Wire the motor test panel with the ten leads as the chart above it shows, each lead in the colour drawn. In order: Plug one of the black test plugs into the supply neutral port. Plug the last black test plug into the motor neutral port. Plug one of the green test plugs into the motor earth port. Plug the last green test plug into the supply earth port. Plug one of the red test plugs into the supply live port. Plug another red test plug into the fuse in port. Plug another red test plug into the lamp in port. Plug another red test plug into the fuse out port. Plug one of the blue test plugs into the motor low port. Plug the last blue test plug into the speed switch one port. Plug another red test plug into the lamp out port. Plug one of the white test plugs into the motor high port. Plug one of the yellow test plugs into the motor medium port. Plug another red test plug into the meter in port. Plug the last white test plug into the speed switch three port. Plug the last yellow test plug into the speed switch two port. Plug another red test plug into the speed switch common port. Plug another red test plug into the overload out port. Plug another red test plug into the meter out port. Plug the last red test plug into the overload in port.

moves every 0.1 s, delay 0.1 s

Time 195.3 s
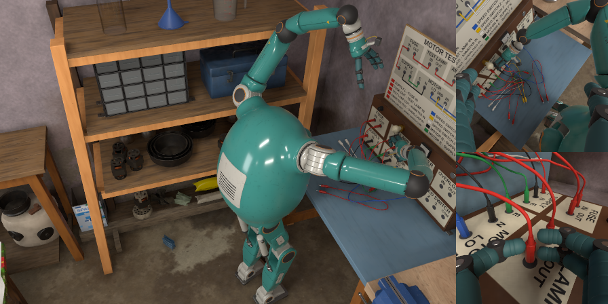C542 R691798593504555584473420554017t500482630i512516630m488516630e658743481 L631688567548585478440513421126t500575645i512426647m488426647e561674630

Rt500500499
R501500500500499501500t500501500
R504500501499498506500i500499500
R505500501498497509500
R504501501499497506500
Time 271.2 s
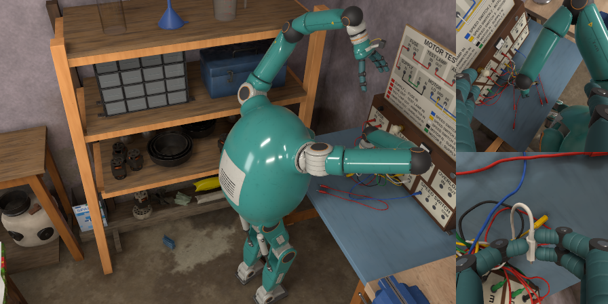C542 R650815576503598521409493542005t500488629i512510630m488510630e662732497 L633688559545585474433513427126t500575645i512426647m488426647e568674630

B493498465
B497499485
hold
hold
hold
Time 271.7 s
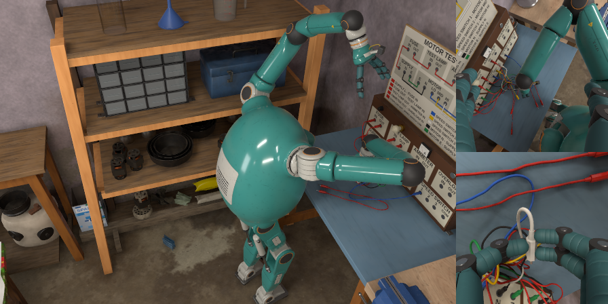C542 R648815566505598521413493549005t500488629i512510630m488510630e652732483 L630688551543585470427513433126t500575645i512426647m488426647e572674625

hold
hold
hold
R500500500
hold
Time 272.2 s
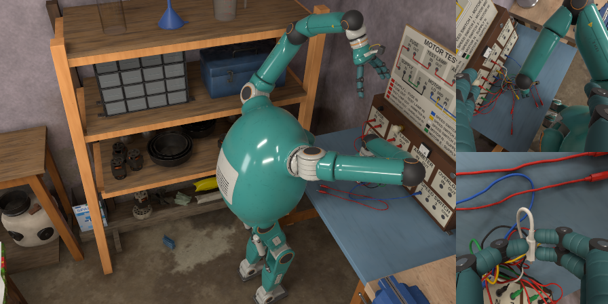C542 R648815566505598521413493549005t500488629i512510630m488510630e652732484 L630688551543585470427513433126t500575645i512426647m488426647e572674625

hold
R507500493
R516500486
R525501478i500492495m500492496
R532501472
R536501467
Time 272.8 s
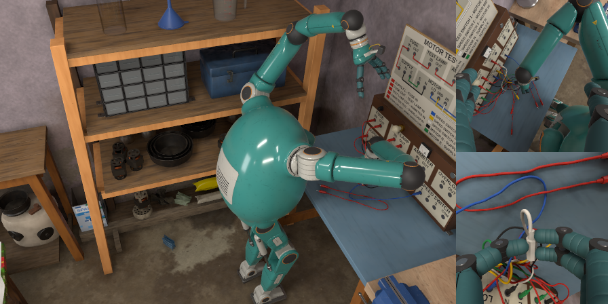C542 R656815559505598521413493549005t500488629i512510630m488510630e648732475 L630688551543585470427513433126t500575645i512426647m488426647e572674625

R538500466500501500500
R537500467500504499500
R533501471500508499500e490497486
R520501482499506499500
hold
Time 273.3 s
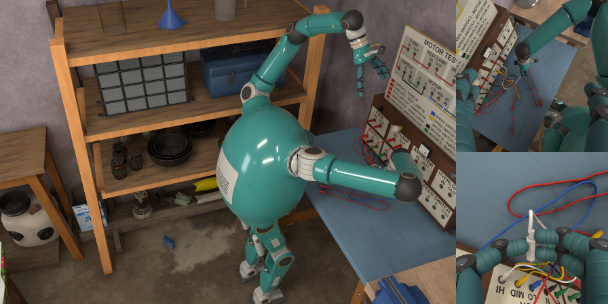C542 R675816542507598521417494555005t500488629i512510630m488510630e643732466 L630688551543585470427513433126t500575645i512426647m488426647e572674625

hold
hold
hold
R507501493
R515502485
